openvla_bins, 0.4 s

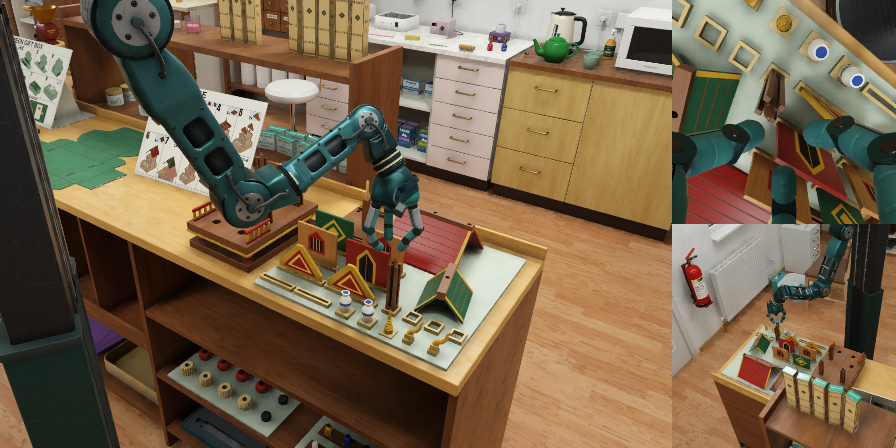R 108 34 1153, -2 87 50, -87 -26 41, 33, tips 0 -25 152, 22 12 152, -22 12 152. Base. Camera 1627, 2 -87 -50

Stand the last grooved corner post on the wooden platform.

141 137 118 128 144 137 56 128 128 128 128 128 128 128 128 128 128 128 128
